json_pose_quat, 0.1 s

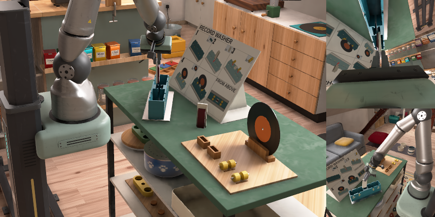R 420 169 955, 29 47 -83, -85 53 0, 5. Base. Camera -353 -1351 1555, 42 80 -43, 89 -46 2
{"arm": {"position": [0.420, 0.169, 0.955], "rotation": [0.254, -0.464, 0.837, 0.141], "gripper": 0.005}, "base": [0.000, 0.000, 0.000]}

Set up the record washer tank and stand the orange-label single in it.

{"arm": {"position": [0.420, 0.168, 0.951], "gripper": 0.000}}
